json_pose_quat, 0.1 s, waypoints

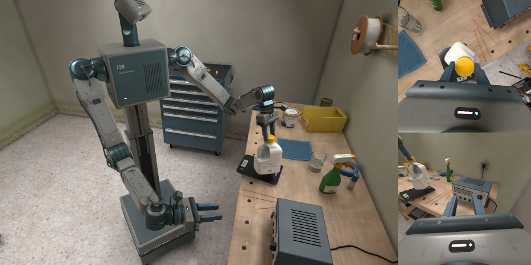R 793 14 1090, 32 94 -15, 94 -31 12, 36. L 589 448 1133, 33 2 -94, 19 -98 4, 46. Camera 1218 -298 1768, -72 41 -55, 50 87 0
{"right": {"position": [0.793, 0.014, 1.090], "rotation": [0.347, -0.589, -0.476, -0.553], "gripper": 0.036}, "left": {"position": [0.589, 0.448, 1.133], "rotation": [0.005, 0.981, 0.097, 0.167], "gripper": 0.046}}

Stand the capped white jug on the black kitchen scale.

{"right": {"position": [0.794, 0.014, 1.089]}, "left": {"position": [0.569, 0.468, 1.110], "rotation": [-0.013, 0.987, 0.091, 0.132], "gripper": 0.040}}
